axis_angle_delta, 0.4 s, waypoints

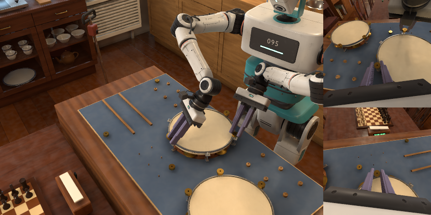R 604 -108 86, 49 -28 -83, -50 -87 0, 24. L 412 48 87, 67 5 -74, 7 -100 0, 22. Base. Camera 1224 536 953, -52 -58 -62, -72 69 -5

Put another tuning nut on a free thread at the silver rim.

right position: -0.1 -0.1 -0.5; gripper: 1.4
left position: -0.1 -0.1 -0.5; gripper: 1.4
